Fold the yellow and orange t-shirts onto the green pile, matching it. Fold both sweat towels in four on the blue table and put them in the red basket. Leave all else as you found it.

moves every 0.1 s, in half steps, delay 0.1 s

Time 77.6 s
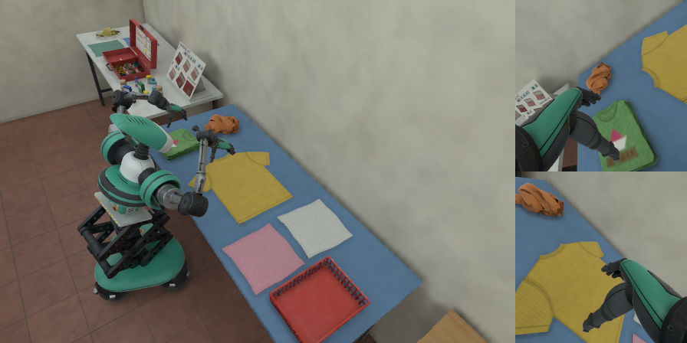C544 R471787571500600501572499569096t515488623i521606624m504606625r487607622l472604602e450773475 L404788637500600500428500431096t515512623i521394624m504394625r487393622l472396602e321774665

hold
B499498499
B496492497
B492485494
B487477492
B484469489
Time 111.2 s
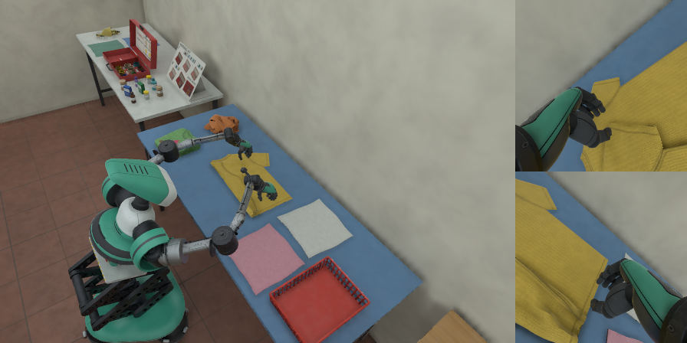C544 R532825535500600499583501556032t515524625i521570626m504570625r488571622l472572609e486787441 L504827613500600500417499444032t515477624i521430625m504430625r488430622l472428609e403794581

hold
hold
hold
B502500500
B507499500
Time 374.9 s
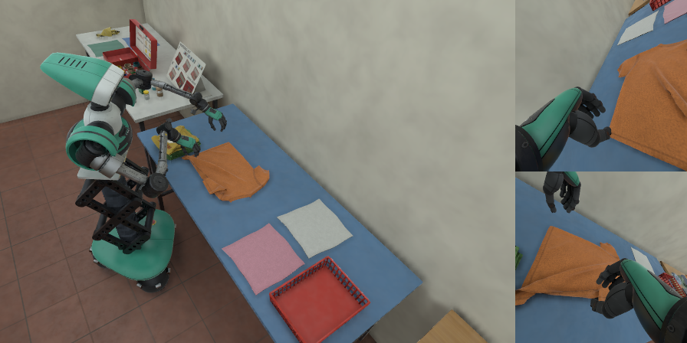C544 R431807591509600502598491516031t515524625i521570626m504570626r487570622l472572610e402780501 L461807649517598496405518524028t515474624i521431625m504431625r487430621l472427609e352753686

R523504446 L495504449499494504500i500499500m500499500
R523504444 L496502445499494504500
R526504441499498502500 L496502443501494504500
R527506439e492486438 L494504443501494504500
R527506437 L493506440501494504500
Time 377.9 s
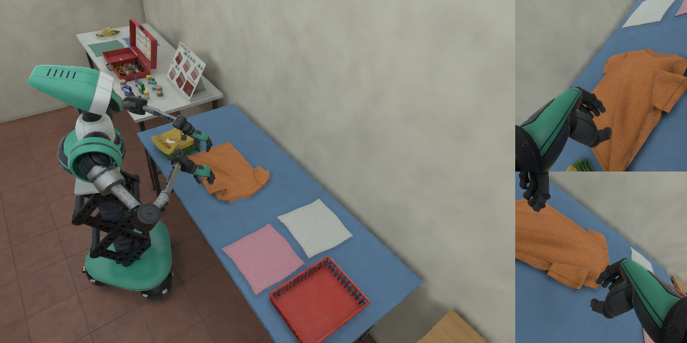C544 R453811547505600502589495546031t515524625i521570626m504570626r487570622l472572610e416768450 L441811607506600501402506480031t515476624i521430625m504430625r487430621l472427609e339774646

B492453571
B493459562
B493467551
R501500504 B495476537
B497486522
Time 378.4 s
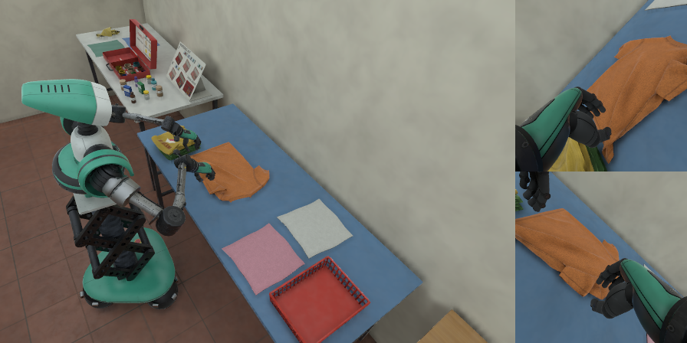C544 R452811552504600503576495564031t515524625i521570626m504570626r487570622l472572610e435768449 L427811607505600502409506459031t515476624i521430625m504430625r487430621l472427609e321774626

hold
hold
hold
hold
hold
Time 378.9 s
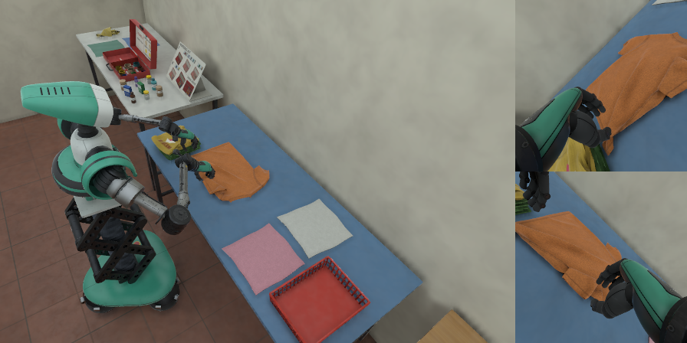C544 R452811554504600503575495566031t515524625i521570626m504570626r487570622l472572610e437768450 L425811608505600502410505456031t515476624i521430625m504430625r487430621l472427609e320774624

R502512501501502498500 L501512498
R503526505502504499500 L501526502
R502536507502506499500 L501538504501498498500
R504536507502508499500 L503538505
R505540505503508497500 L501542502
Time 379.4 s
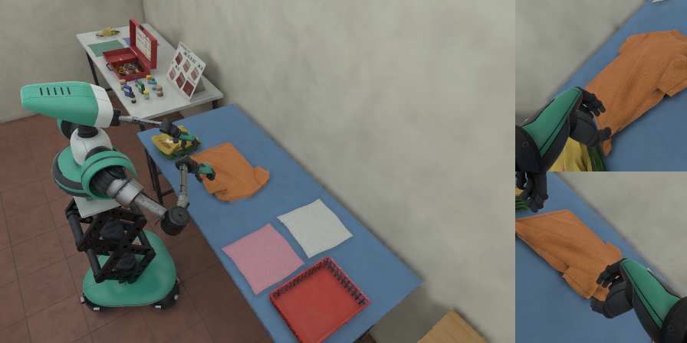C544 R452817554505600504577493564031t515524625i521570626m504570626r487570622l472572610e435771451 L426817609506600502411506456031t515476624i521430625m504430625r487430621l472427609e319776623

R504542507503508497500 L504542501
R504546507503508497500 L503548503502498499500
R504546507503510497500 L503548503
R504546507503510497500 L503546505501498498500
R504544507503508497500 L501544502501498498500
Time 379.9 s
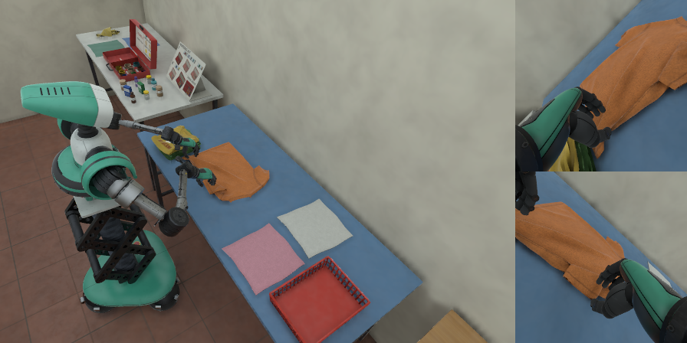C544 R454828556508599506581490557031t515524625i521570626m504570626r487570622l472572610e432777454 L427828609506600503411507455031t515476624i521430625m504430625r487430621l472427609e319780620

R504540507503508497500e492514514 L501542502
R505538505501508496500 L501540502501498498500
R505534505501508496500 L503536503501498498500
R503532505502506499500 L503532503
R501518504 L501520502
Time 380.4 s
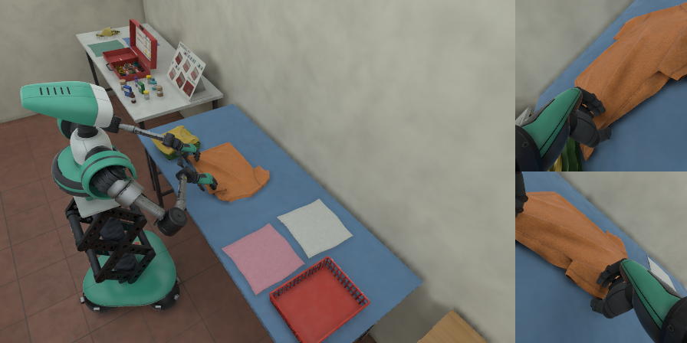C544 R455838558511599507585487552031t515524625i521570626m504570626r487570622l472572610e430781457 L428839610507600504412508454031t515476624i521430625m504430625r487430621l472427609e319783617

hold
hold
hold
R500502500 L500500500
R502504501 L500504500
R500506500 L500506500
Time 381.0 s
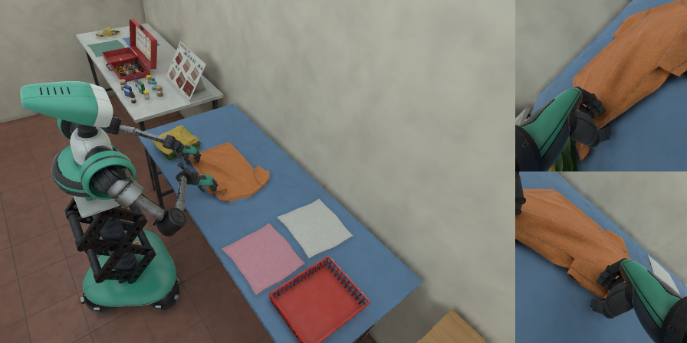C544 R455840558511599508585486551031t515524625i521570626m504570626r487570622l472572610e429781457 L428841610508600504412509454031t515476624i521430625m504430625r487430621l472427609e319784617

R500504500 L501506498
R500504500 L501504498
R502504501 L500504500
R500506500 L500506500
R500506500 L500506500
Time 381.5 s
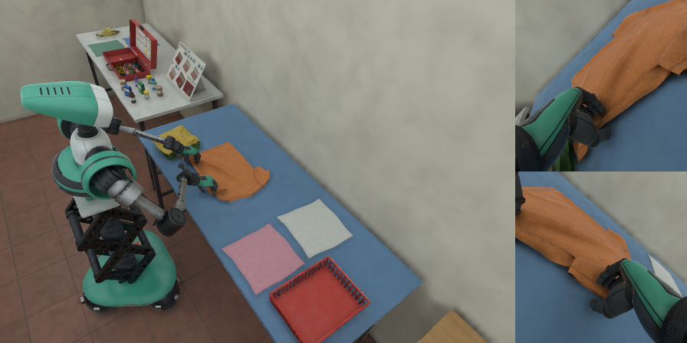C544 R456842558511599507585486551031t515524625i521570626m504570626r487570622l472572610e429782457 L428842610508600504412509454031t515476624i521430625m504430625r487430621l472427609e319784616

R500504500 L500506500
R501504502 L499506502
R501504502
Lt500501501
hold
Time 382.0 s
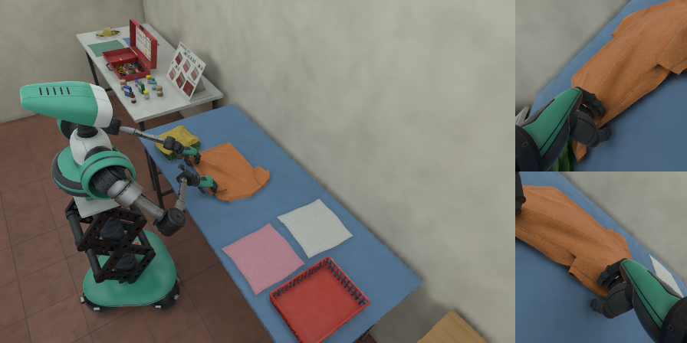C544 R456842558511599508585486551031t515524625i521570626m504570626r487570622l472572610e429782458 L428842610508600504412509454031t515476624i521430625m504430625r487430621l472427609e319784616

hold
Rt500505500i500493500m500494500r500495500l500495500 L499508502t500495500i500505500m500505500r500505500l500505500
L501506502
R504502501t500505500i500493500m500494500r500495500l500495500 L503506503t500494500i500505500m500505500r500505500l500505500
Rt500505500i500493500m500494500r500495500l500494500 L505506505t501494500i500505500m500505500r500505500l500505500
Rt500505500i500493500m500494500r500495500l500494500 L505506505t501494500i500505500m500505500l500505500
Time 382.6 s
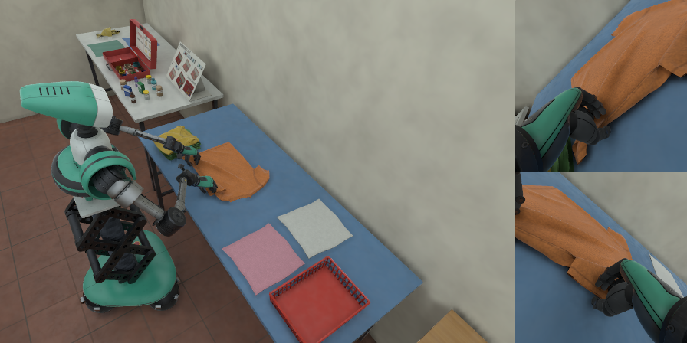C544 R456843558511599507585486551017t515529625i521561626m504562626r487564622l472565610e429782458 L429842610508600504412508454020t515472625i521436625m504436625r487436621l472434609e320784616

R503502503t500505499i500492499m500494499r500495500l500494500 L505506505t500494500i500505500m500505500r500505500l500505500
R503500503t500505500i500492499m500494499r500495500l500494500 L503504503t500494500i500506500m500505500r500505500l500505500
R503500503t500504500i500494500m500494500r500495500l500494500 L503504503t500493500i500506500m500505500r500505500l500505500
R504500501t500504500i500495499m500495500r500495500l500494499 L503504503t500493500i500506500m500505500r500505500l500505500
R504502501t500505500i500495499m500495500r500494500l500494499 L503506503t500493500i500506500m500505500r500505500l500505500
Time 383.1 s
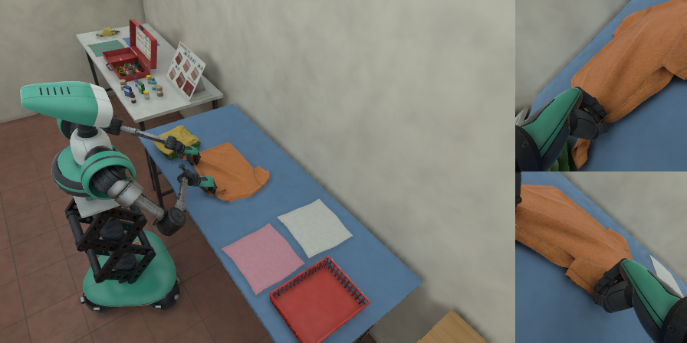C544 R456843559511599508585486551000t515536624i521550625m504553626r487556622l472555609e429782458 L430842611508600504412509454004t515463625i521445626m504444626r487444622l472442609e321784616

R502504501t500505500m500495500r500494500l501494500 L503506503t500492499i500506499m500506499r500505500l500505500
R501506502t500505500m500495500r500494500 Lt500492499i500507498m500506499r500505500l500505500
Rt500506500r500495500 Lt501491498m500506499r500505500l500505500
Rt500507499 L499506502t501494498i500503499m500501499r500505500l500505500
Rt501508499 Lt502479492i499511496m501505497
